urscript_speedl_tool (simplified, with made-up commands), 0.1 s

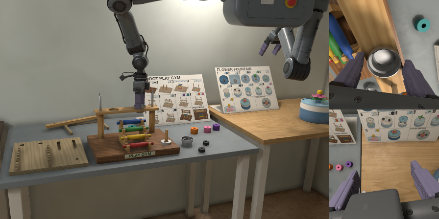R 577 180 1829, -25 87 43, 86 0 51, 94. L -108 427 1568, 0 100 0, 15 0 99, 70. Base. Camera 615, 1 28 96, 100 -3 0

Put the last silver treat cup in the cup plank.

right: speedl(in_tool([0.000, 0.000, 0.000, 0.00, 0.00, 0.00]), a=5)
right: rq_move(0)
left: speedl(in_tool([-0.118, 0.073, -0.132, 0.00, 0.00, 0.00]), a=5)
left: rq_move(33)
set_base([0.000, 0.000, 0.00])
